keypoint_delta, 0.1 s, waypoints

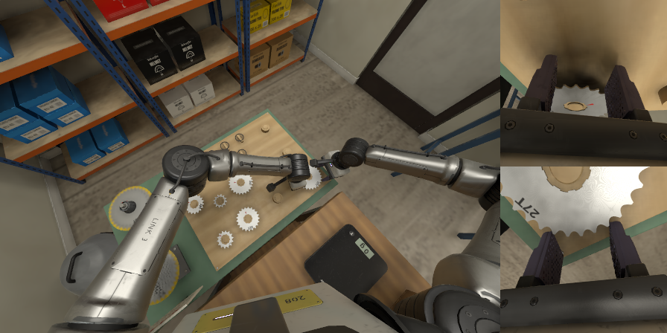R 312 665 233, -17 98 -5, -28 0 96, 53. L 177 665 194, 17 99 5, -27 0 96, 55. Base. Camera 691, 0 93 36, 100 0 0

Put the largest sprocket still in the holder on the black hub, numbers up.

R497501499500499501500499501 L503501500499500500500501501 B500500500
